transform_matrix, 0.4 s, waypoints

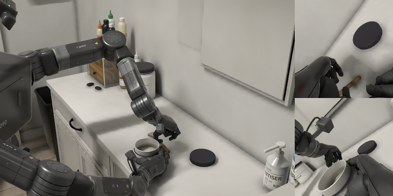R 502 198 48, -46 86 -20, 87 48 10, 96, tips 13 -13 122, 23 100 126, 5 98 126, -12 96 122, -28 104 102. L 542 314 33, -14 16 -98, -77 -63 0, 15, tips 17 -26 106, 17 -68 107, 6 -43 74, -10 -40 66, -21 -39 60. Camera 780 -892 811, -22 87 -43, 97 24 -1
right matrix: -0.181 0.869 -0.460 0.502 0.131 0.485 0.865 0.198 0.975 0.096 -0.202 0.048; gripper: 0.096; thumb: 0.013 -0.013 0.122; index: 0.023 0.100 0.126; middle: 0.005 0.098 0.126; ring: -0.012 0.096 0.122; little: -0.028 0.104 0.102
left matrix: 0.620 -0.773 -0.138 0.542 -0.755 -0.635 0.165 0.314 -0.215 0.002 -0.977 0.033; gripper: 0.015; thumb: 0.017 -0.026 0.106; index: 0.017 -0.068 0.107; middle: 0.006 -0.043 0.074; ring: -0.010 -0.040 0.066; little: -0.021 -0.039 0.060

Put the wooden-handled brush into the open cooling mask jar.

right matrix: -0.187 0.868 -0.460 0.502 0.122 0.486 0.866 0.198 0.975 0.105 -0.197 0.046; gripper: 0.082; thumb: 0.011 0.043 0.122; index: 0.020 0.074 0.129; middle: 0.006 0.083 0.126; ring: -0.012 0.094 0.122
left matrix: 0.620 -0.773 -0.135 0.539 -0.755 -0.634 0.164 0.317 -0.213 0.001 -0.977 0.005; thumb: 0.017 -0.025 0.106
